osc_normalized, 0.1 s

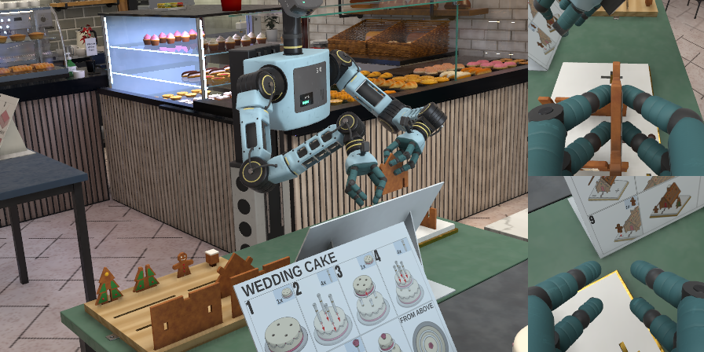R 508 -340 146, 50 -47 -73, -69 -72 -1, 23, tips 19 -20 131, 19 20 131, -19 20 131, -19 -20 131. L 465 -117 171, -20 -83 -53, -97 24 -1, 1, tips 19 9 131, 19 -9 131, -19 -9 131, -19 9 130. Base. Camera 1362 -1930 736, -58 77 -28, 81 59 -5

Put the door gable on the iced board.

[0.002, -0.136, 0.004, 0.019, 0.004, -0.084, 0.57, 0.000, 0.000, 0.000, 0.000, 0.000, 0.000, 0.000, 0.000, 0.000, 0.000, 0.000, 0.000, -0.001, -0.009, -0.007, 0.000, 0.000, 0.000, 1.00, 0.000, 0.000, 0.000, 0.000, 0.000, 0.000, 0.000, 0.000, 0.000, 0.000, 0.000, 0.000, 0.000, 0.000, 0.000]
